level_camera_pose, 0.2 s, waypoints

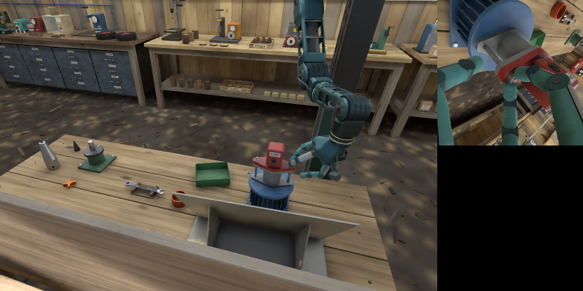R 241 488 610, -61 73 33, -63 -69 35, 34, tips 0 -46 152, 13 8 153, -12 7 153. Base. Camera 692, -1 56 83, 100 1 0
R560622403439573533437431535034t500500500i500500500m500500500 B500500500

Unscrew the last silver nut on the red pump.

R560622404432572511429431511019i497498500m503497499
